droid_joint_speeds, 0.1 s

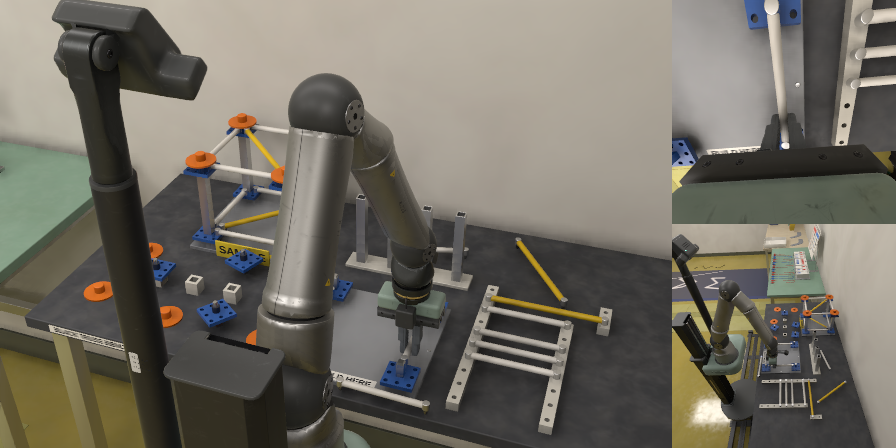R joints -4 19 -19 136 14 26 -27, 375 -79 49, 0 0 -100, 0 -100 0, 11. Torso joints 530. Base. Camera -717 -370 1032, 78 31 -54, 35 -93 -2

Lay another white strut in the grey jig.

[0.08, 0.10, 0.06, 0.00, 0.08, -0.09, -0.10, 1.00, 0.000, 0.000, 0.000, 0.00]
